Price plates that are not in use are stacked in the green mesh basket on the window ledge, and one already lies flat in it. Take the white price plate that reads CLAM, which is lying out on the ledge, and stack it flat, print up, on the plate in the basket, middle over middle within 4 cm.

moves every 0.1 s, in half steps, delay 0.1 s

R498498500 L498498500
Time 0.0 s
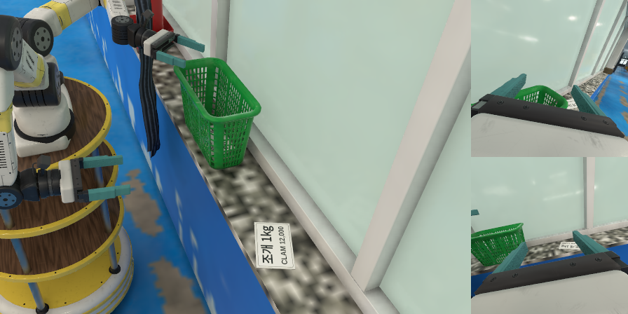C540 R445691460594508534534496406110e391599448 L479665571590507457457502410110e380655679

R512506500500500504500 L492502496504502502500
R534516502498502508500 L484506490508508502500
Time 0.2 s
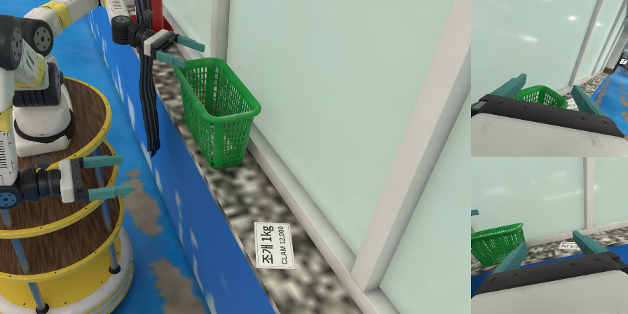C540 R446691460594508534534496406110e391599448 L479665571590508457457502410110e380655679

R558530502496502514500 L476510484514512504500
R578540502494502520500 L470512480520516506500
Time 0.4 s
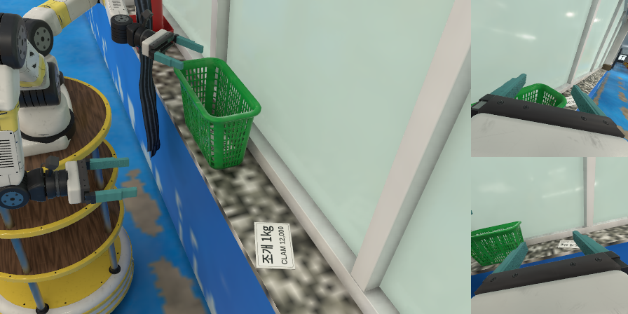C540 R451693460594512533534496406110e393599448 L478666570589510455454505411110e379652679

R588544503492504524500 L464514474522520508500
R592546503492506526500 L462516474522520510500
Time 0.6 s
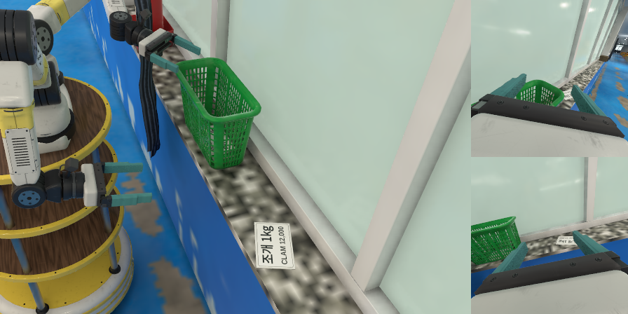C540 R460698460592520533534497406110e398598451 L474667567585516450448511415110e377645679

R592546503494506526500 L462516476524520508500
R592546503494504526500 L464516476524520508500
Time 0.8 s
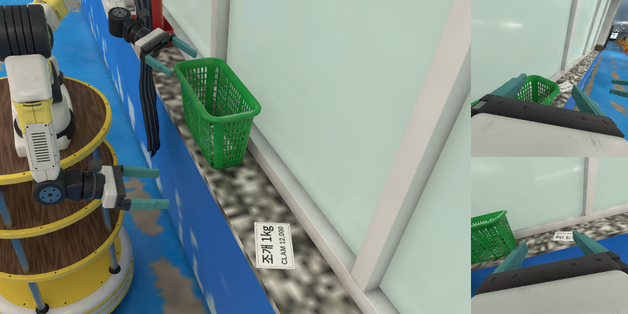C540 R470703460591530530532498405110e404597454 L470669564580524446441516420110e375636677

R590546503492504526500 L464516476524520508500
R590546503492506526500 L464516476522520508500
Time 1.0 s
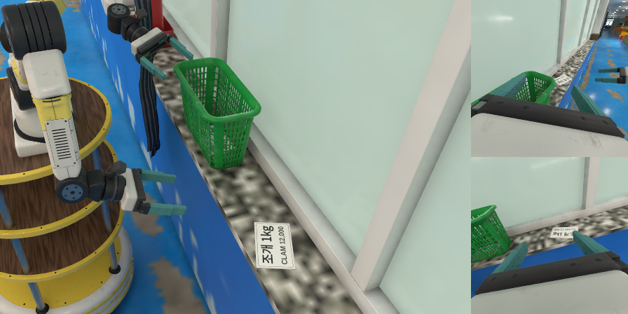C540 R481709461588539529532499405110e409597457 L467671562575531442435521427110e372626674

R590544503492506526500 L462516476522520508500
R590544501492504526500 L462516476524522508500
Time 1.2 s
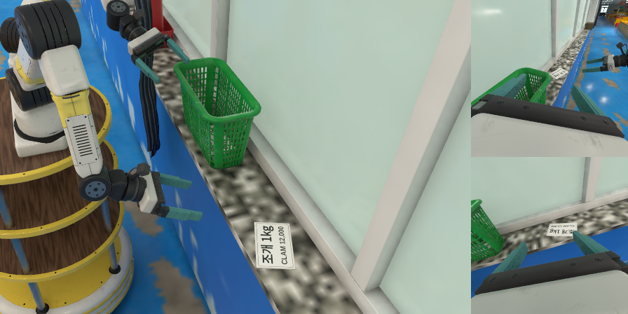C540 R488712461585545527531499405110e415597460 L464672560572537440431524432110e371617670

R590546501494504524500 L462516476524522508500
R590546503494506524500e550524518 L464516478524520510500
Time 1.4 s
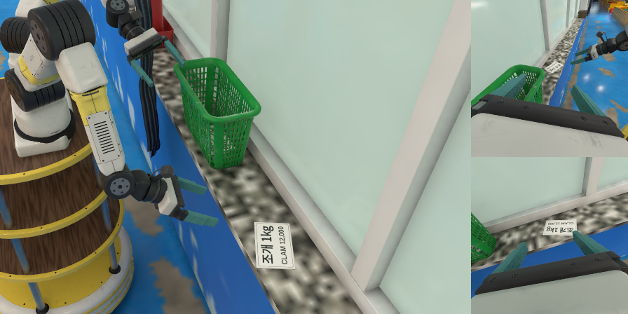C540 R501719461579556524530500404110e420598463 L459675557564546438424529442110e369608664

R590544503492506526500 L464514478524520510500
R590542501492504526500 L462514478522520508500
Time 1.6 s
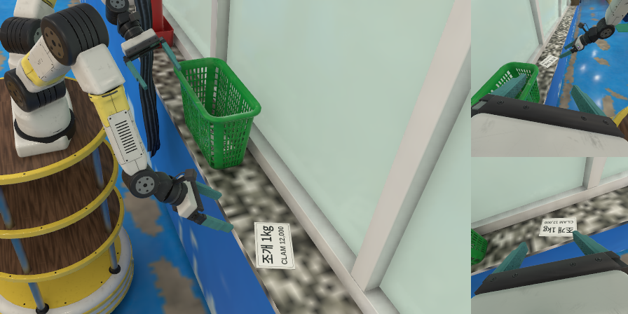C540 R511724461575563522528501404110e426601465 L455677554557554438419530451110e367598656

R588544501492504526500 L462516480522520508500
R588544501492504524500 L462516480524520508500
